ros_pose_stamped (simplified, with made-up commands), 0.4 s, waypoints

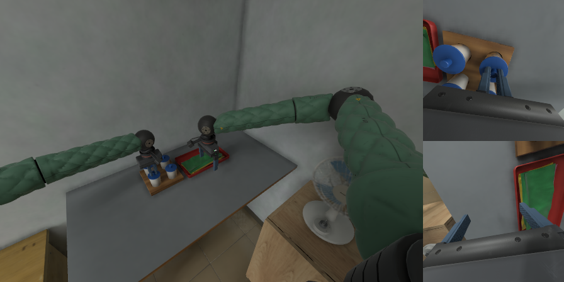R 737 -264 165, 0 0 -100, 97 23 0, 110. L 826 5 103, 0 0 -100, -23 97 0, 14. Base. Camera 149 -37 743, 75 -31 -58, -38 -92 0
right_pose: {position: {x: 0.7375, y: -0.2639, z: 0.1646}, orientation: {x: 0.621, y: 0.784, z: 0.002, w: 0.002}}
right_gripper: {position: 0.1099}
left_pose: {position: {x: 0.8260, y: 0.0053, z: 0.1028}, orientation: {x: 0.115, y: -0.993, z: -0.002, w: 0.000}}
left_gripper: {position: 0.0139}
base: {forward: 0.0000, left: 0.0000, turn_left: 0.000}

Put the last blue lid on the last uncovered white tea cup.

right_pose: {position: {x: 0.7375, y: -0.2640, z: 0.1646}, orientation: {x: 0.621, y: 0.784, z: 0.001, w: 0.002}}
left_pose: {position: {x: 0.8255, y: 0.0059, z: 0.1002}, orientation: {x: 0.115, y: -0.993, z: -0.002, w: 0.000}}
left_gripper: {position: 0.0093}
